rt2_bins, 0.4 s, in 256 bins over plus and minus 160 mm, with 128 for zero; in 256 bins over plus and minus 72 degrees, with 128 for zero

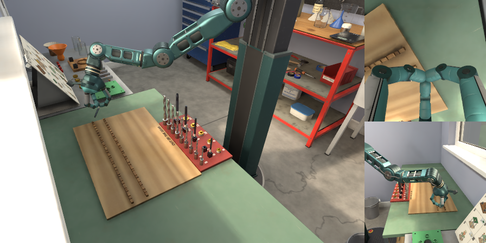R 639 -173 68, 0 -1 -100, -80 -61 1, 3, tips 0 -7 134, 6 4 135, -14 8 137. Base. Camera 715 791 657, -37 -71 -60, -89 45 1

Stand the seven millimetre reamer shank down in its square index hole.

0 128 128 158 128 128 128 255 128 128 128 128 128 128 128 128 128 128 128 128
